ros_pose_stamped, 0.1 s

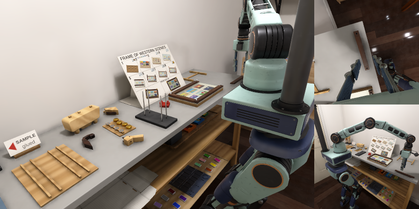R 340 -591 91, 0 0 -100, -100 0 0, 46. Base. Camera -167 747 477, 63 -66 -41, -74 -66 -6
pose: {position: {x: 0.3397, y: -0.5913, z: 0.0910}, orientation: {x: 0.707, y: -0.707, z: -0.002, w: 0.000}}
gripper: {position: 0.0461}
base: {forward: 0.0000, left: 0.0000, turn_left: 0.000}

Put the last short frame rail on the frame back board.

pose: {position: {x: 0.3416, y: -0.5925, z: 0.0860}, orientation: {x: 0.707, y: -0.707, z: -0.002, w: 0.000}}
gripper: {position: 0.0382}
base: {forward: 0.0000, left: 0.0003, turn_left: 0.000}
